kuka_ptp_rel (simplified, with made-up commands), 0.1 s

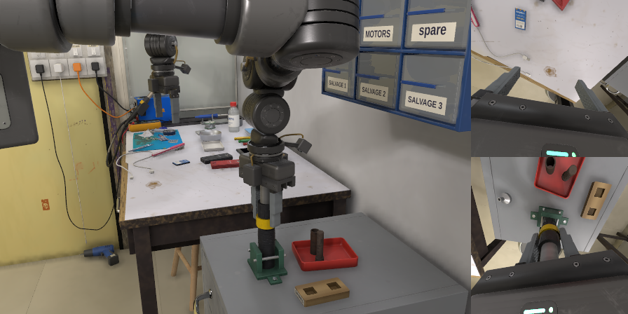R joints 85 24 -106 97 -73 -6 157, 508 -184 118, 0 0 -100, 8 -100 0, 39. L joints 108 41 -119 97 -71 11 144, 541 344 238, 0 0 -100, 0 -100 0, 110. Torso joints 748. Base. Camera 72 -749 460, 52 80 -29, 83 -55 -3

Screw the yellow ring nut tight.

R: GRIP(54.0)
